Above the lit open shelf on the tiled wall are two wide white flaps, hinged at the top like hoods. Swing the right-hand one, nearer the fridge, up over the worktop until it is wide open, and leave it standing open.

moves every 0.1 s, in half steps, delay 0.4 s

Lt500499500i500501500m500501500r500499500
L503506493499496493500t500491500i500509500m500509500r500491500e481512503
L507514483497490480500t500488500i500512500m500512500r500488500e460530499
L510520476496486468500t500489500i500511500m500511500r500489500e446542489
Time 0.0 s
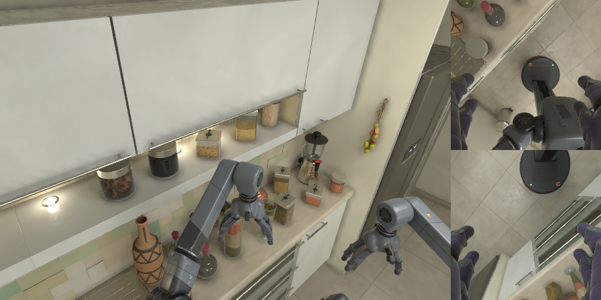C533 R635731413500600500400500509151t522413676i522587676m478587676r478413676e682693322 L518702423500600500600500492151t522588676i522412676m478412676r478588676e463688348

L514518471494482461500t500492500i500511500m500511500r500489500e441550485
L519512469493480454500t500495500i500511500m500511500r500489500
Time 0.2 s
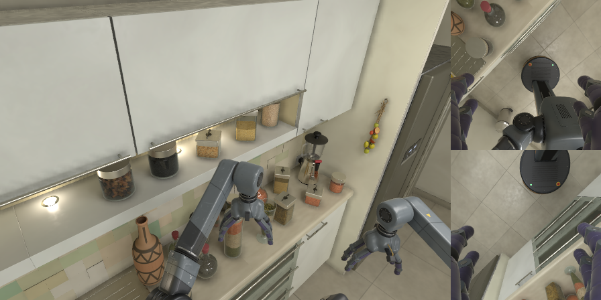C533 R635731413500600500400500509151t522413676i522587676m478587676r478413676e682693322 L518703423501600500600499492151t522587676i522413676m478413676r478587676e463688348

L524504467492480449500t500495500i500511500m500511500r500489500
L527492470491482447500t500494500i500511500m500511500r500489500
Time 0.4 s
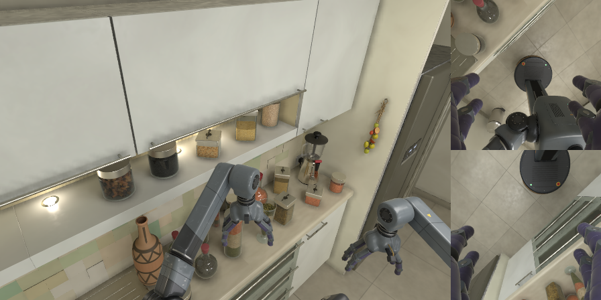C533 R635731413500600500400500509151t522413676i522587676m478587676r478413676e682693322 L520705421510599499599490497136t522578676i522422676m478422676r478578676e459691348

L526480472490484444500t500493500i500511500m500511500r500489500
L523470475490486444500t500492500i500511500m500511500r500489500
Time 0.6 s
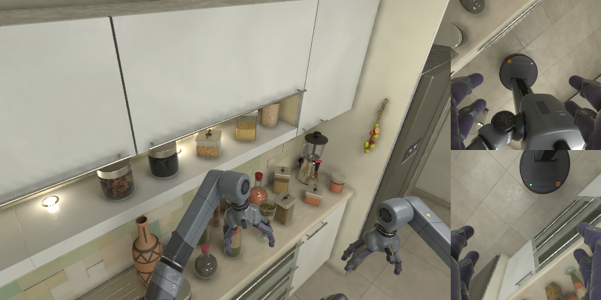C533 R635731413500600500400500509151t522413676i522587676m478587676r478413676e682693322 L522706417526597498597474504125t522573676i522428676m478428676r478572676e453696346

L520460478488486444500t500492500i500512500m500512500r500488500
L519448480489488442500t500491500i500512500m500512500r500488500
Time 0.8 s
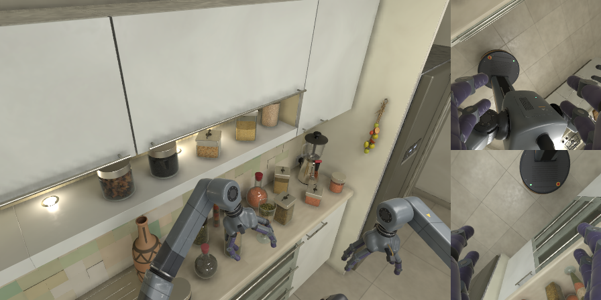C533 R635731413500600500400500509151t522413676i522587676m478587676r478413676e682693322 L526706414544590498589456513116t522570676i522435676m478435676r478565676e445704344

L516438481489490442500t500491500i500512500m500512500r500488500
L512432486488490444500t500491500i500512500m500512500r500488500
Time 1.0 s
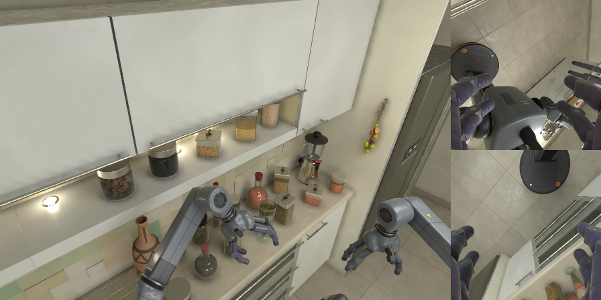C533 R635731413500600500400500509151t522413676i522587676m478587676r478413676e682693322 L530703411562578498577439520104t522565676i522442676m478442676r478558676e438713344

L509426489488492444500t500491500i500512500m500512500r500488500
L503418493486492443500t500489500i500512500m500512500r500488500
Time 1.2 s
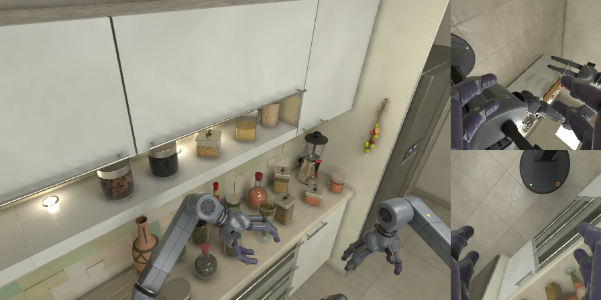C533 R635731413500600500400500509151t522413676i522587676m478587676r478413676e682693322 L532698408578563499561425526092t522560676i522448676m478448676r478552676e432723345

L498414495486492443500t500488500i500512500m500512500r500488500
L493410497486494443500t500488500i500506500m500506500r500494500
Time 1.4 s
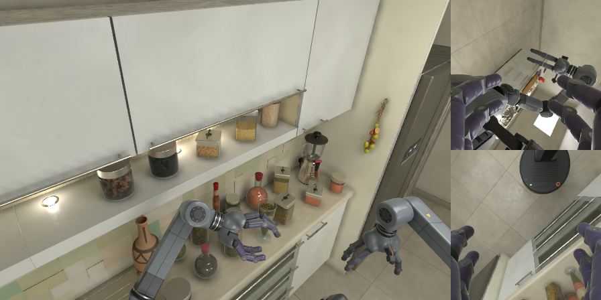C533 R635731413500600500400500509151t522413676i522587676m478587676r478413676e682693322 L534690406589545500542415532080t522554676i522456676m478456676r478544676e428734348

L487408501486494443500t500488500i500505500m500505500r500495500
L482408508486494443500t500495500
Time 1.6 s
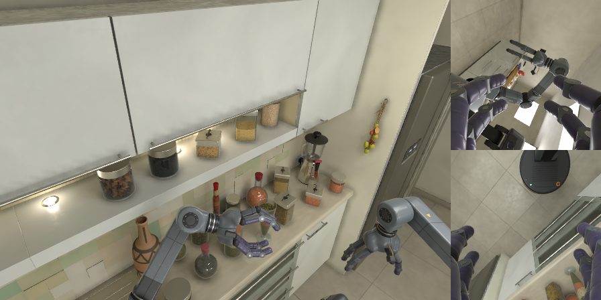C533 R635731413500600500400500509151t522413676i522587676m478587676r478413676e682693322 L535680405597525501523410537067t522549676i522462676m478462676r478538676e426744352

L478408513485494440500t500491498i500515496m500515496r500485496
L475410518485494442500t500495500i500501500m500501500r500499500
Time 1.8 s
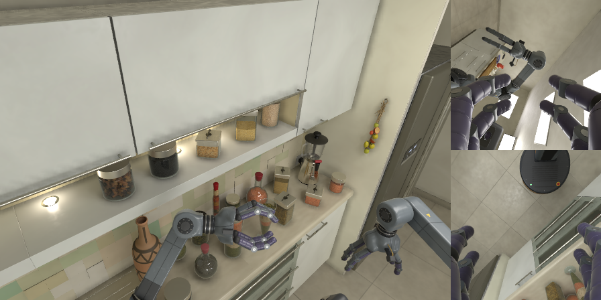C533 R635731413500600500400500509151t522413676i522587676m478587676r478413676e682693322 L535670405600504504502410543052t522541676i522469676m478469676r478531676e425752357

L471412523485494442500t500491498i500509497m500509497r500491497
L471422525485494446500t500499501i500493502m500493502r500507502
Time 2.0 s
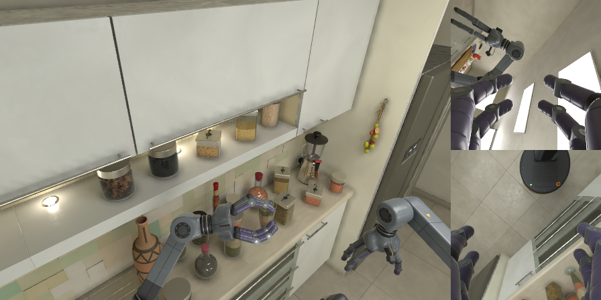C533 R635731413500600500400500509151t522413676i522587676m478587676r478413676e682693322 L534662405599488505487412546045t522536676i522471676m478471676r478529676e425759362

L472438527485494451500
L472446532486494454500t500502501
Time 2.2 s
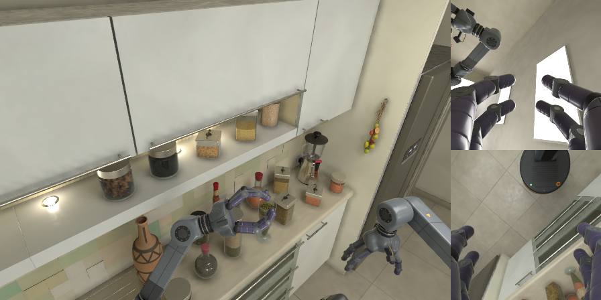C533 R635731413500600500400500509151t522413676i522587676m478587676r478413676e682693322 L530648407592462509463423552033t522530675i522478675m478478675r478522675e426763365

L468446541485494451500
L465444550482494448500i500499500m500499500r500501500
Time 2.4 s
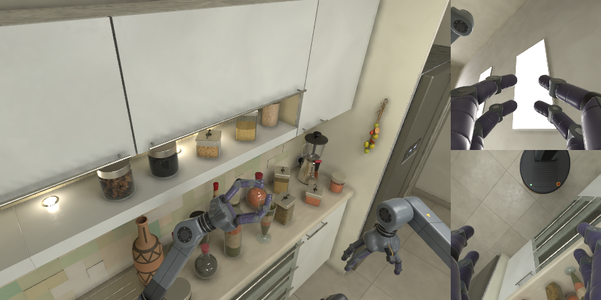C533 R635731413500600500400500509151t522413676i522587676m478587676r478413676e682693322 L527638410582445514448436556028t522526675i522479674m478479674r478521674e426765367

L466450557481494445500e569518623
L465458559479494444500e580506617
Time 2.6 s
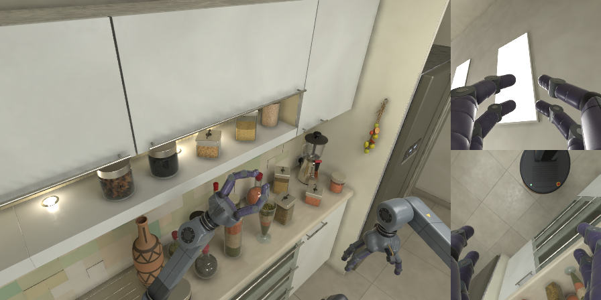C533 R635731413500600500400500509151t522413676i522587676m478587676r478413676e682693322 L523631413571432518437449558034t522527676i522474676m478474676r478526676e427767371

L466466562479494444500e594504615
L469476565481494445500e607500610
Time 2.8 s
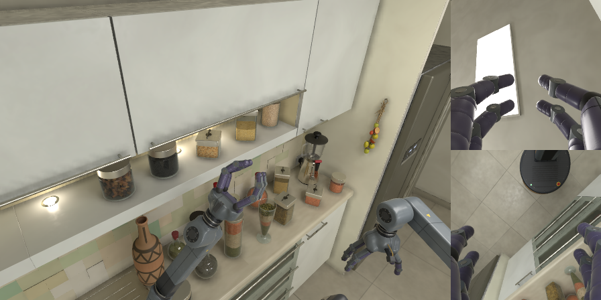C533 R635731413500600500400500509151t522413676i522587676m478587676r478413676e682693322 L519624418557422524428465560035t522527676i522473676m478473676r478527676e431770381

L473488573481494445500
L475496583479494446500
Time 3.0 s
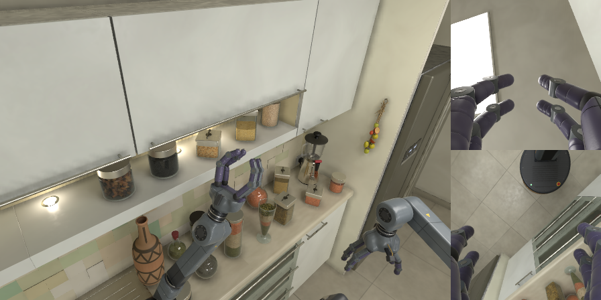C533 R635731413500600500400500509151t522413676i522587676m478587676r478413676e682693322 L514619425540414531422486561036t522527676i522473676m478473676r478528676e438771394

L483506590477494445500
L489516592478494443500
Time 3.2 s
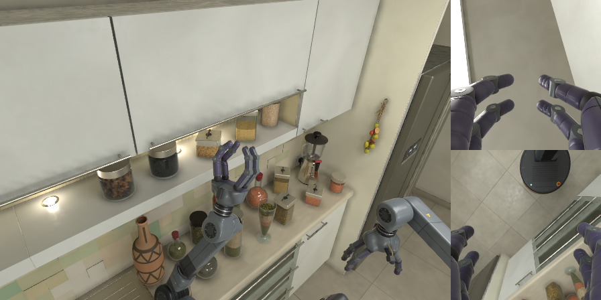C533 R635731413500600500400500509151t522413676i522587676m478587676r478413676e682693322 L510615432521410539420507560036t522527676i522472676m478473676r478528676e448772407

L496526595477494445500e613474546
L503534600476494447500e603470533
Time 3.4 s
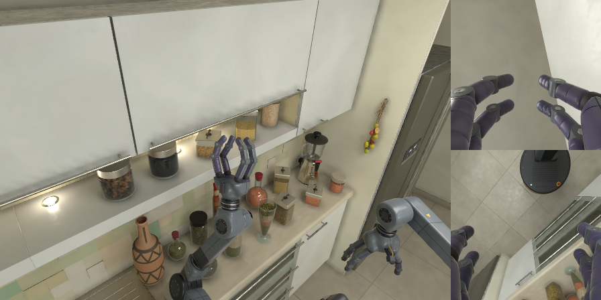C533 R635731413500600500400500509151t522413676i522587676m478587676r478413676e682693322 L506614440503411546423527557036t522527676i522472676m478472676r478528676e460771417

L509538594479496451500e592470524
L513540585481496456500e582476516
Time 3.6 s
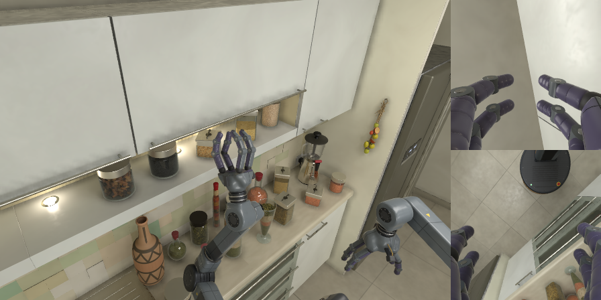C533 R635731413500600500400500509151t522413676i522587676m478587676r478413676e682693322 L504615450484417553430547553036t522527676i522472676m478472676r478528676e473770425

L515536575482496465500e586482511
L517532565486498471500
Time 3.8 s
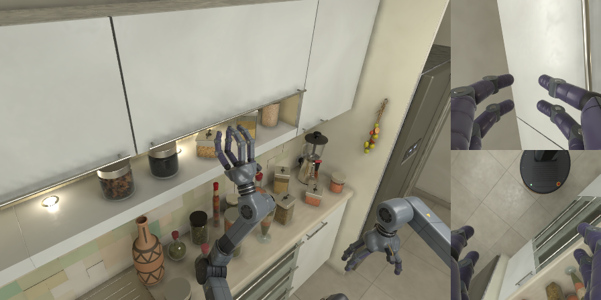C533 R635731413500600500400500509151t522413676i522587676m478587676r478413676e682693322 L504619461467427560440565547036t522527676i522472676m478472676r478528676e486767430

L515530554488498476500
L514526545491498479500
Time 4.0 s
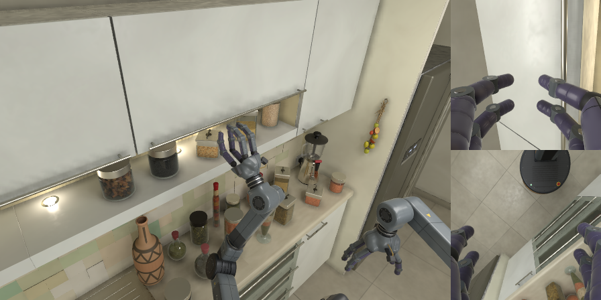C533 R635731413500600500400500509151t522413676i522587676m478587676r478413676e682693322 L505623471455438565453578542036t522527676i522472676m478472676r478528676e496764433

L508516529494500487500
hold
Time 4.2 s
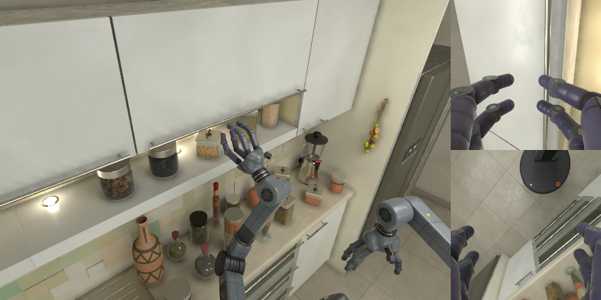C533 R635731413500600500400500509151t522413676i522587676m478587676r478413676e682693322 L506627479447449568463586536036t522527676i522472676m478472676r478528676e505762434

L498500499498500499500
hold
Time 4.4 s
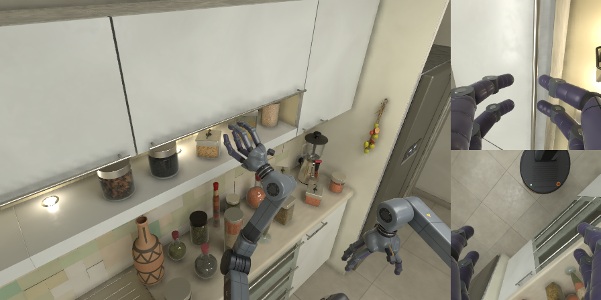C533 R635731413500600500400500509151t522413676i522587676m478587676r478413676e682693322 L508631485442456569471590532036t522527676i522472676m478472676r478528676e511761435

L498498499
L490496513
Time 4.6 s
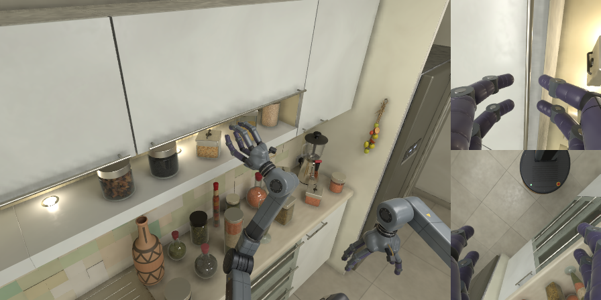C533 R635731413500600500400500509151t522413676i522587676m478587676r478413676e682693322 L509632488441459570474591531036t522527676i522472676m478472676r478528676e514760435

L478490528t500497500i500503500m500503500r500497500
L469486535t500497499i500504499m500504499r500495499
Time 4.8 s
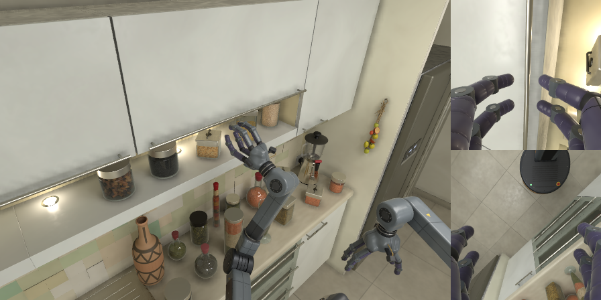C533 R635731413500600500400500509151t522413676i522587676m478587676r478413676e682693322 L509632487441460570474592531036t522527676i522472676m478472676r478528676e514759435

L466484536t500489497i500517495m500517495r500483495
L470484531t500495500i500505500m500505500r500495500
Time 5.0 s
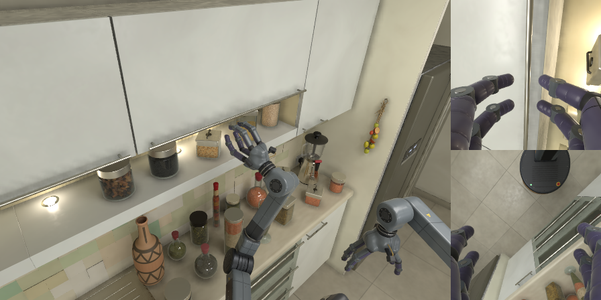C533 R635731413500600500400500509151t522413676i522587676m478587676r478413676e682693322 L509632488441460570474592531036t522527676i522472676m478472676r478528676e514759435

L477484525i500503501m500503501r500497501
L484490519t500499502i500500503m500500503r500500503
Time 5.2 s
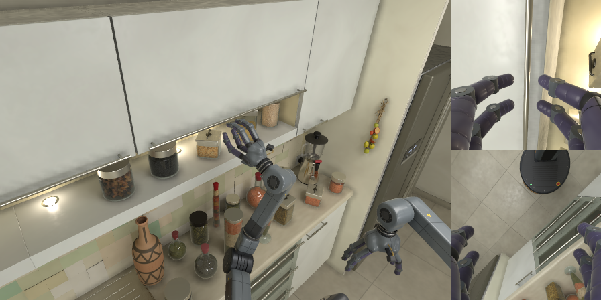C533 R635731413500600500400500509151t522413676i522587676m478587676r478413676e682693322 L506631491441460570474592531033t522526676i522474676m478474676r478526676e513758435

L490494513t500497501i500503501m500503501r500497501
L495496507t500495500i500505500m500505500r500495500
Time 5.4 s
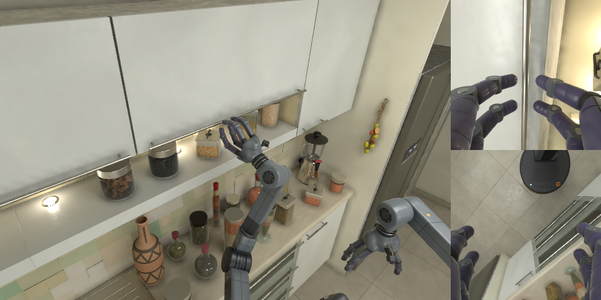C533 R635731413500600500400500509151t522413676i522587676m478587676r478413676e682693322 L502629496440460570474592530020t522521674i522482674m478482674r478518674e512757435

L497498501t500495500i500506500m500506500r500494500
Lt500494500i500505500m500505500r500495500
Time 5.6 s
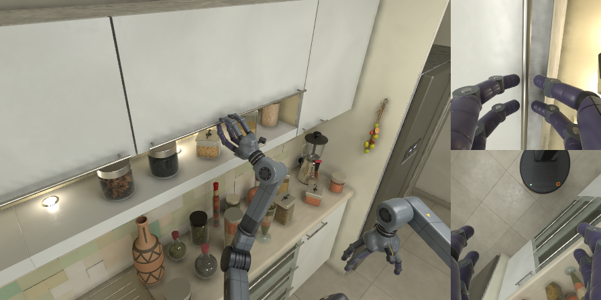C533 R635731413500600500400500509151t522413676i522587676m478587676r478413676e682693322 L500628498440460570474592530019t522520675i522481675m478482675r478518675e511755434

Lt500495500i500505500m500505500r500495500
Lt500495500i500501500m500501500r500494500
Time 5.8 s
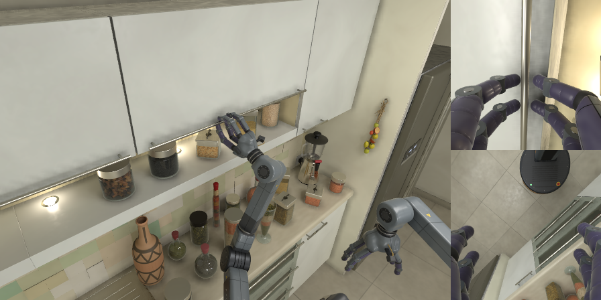C533 R635731413500600500400500509151t522413676i522587676m478587676r478413676e682693322 L499627499441460570474592530017t522519676i522482676m478482676r478517676e511754434

Lt500495500r500494500
Lt500491495i500515493m500515493r500486493
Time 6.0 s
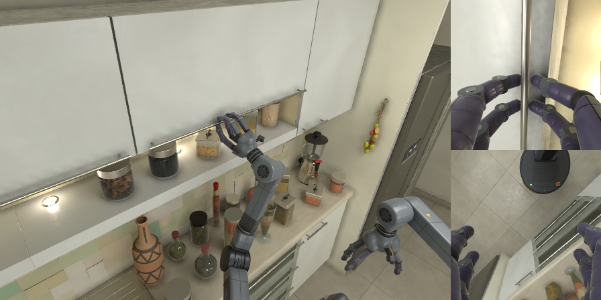C533 R635731413500600500400500509151t522413676i522587676m478587676r478413676e682693322 L499627500441460570474592531009t522515676i522486676m478486676r478513676e510754434

L509498489498500499500t500480489i500533482m500533482r500471483
L521494474497500497500t500471481i500547468m500547468r500459470
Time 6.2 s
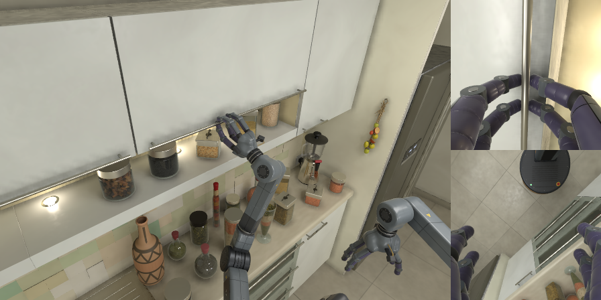C533 R635731413500600500400500509151t522413676i522587676m478587676r478413676e682693322 L499627499441460570474592531005t522511676i522488677m478487677r478511676e510754434

L542492450494500493500r500463473
L559488435490500492500t500476485r500463473
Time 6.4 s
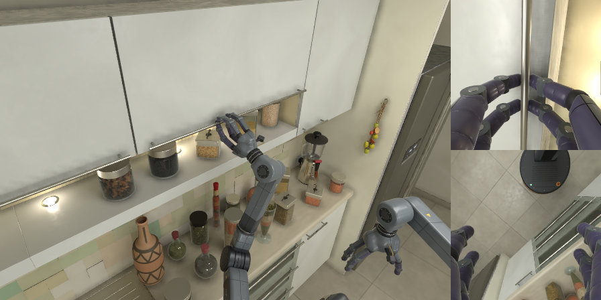C533 R635731413500600500400500509151t522413676i522587676m478587676r478413676e682693322 L498627500441460570474592530003t522509676i522487677m478487677r478509677e510754434

L569480424489500491500t500477486
L572472419487500488500i500543469
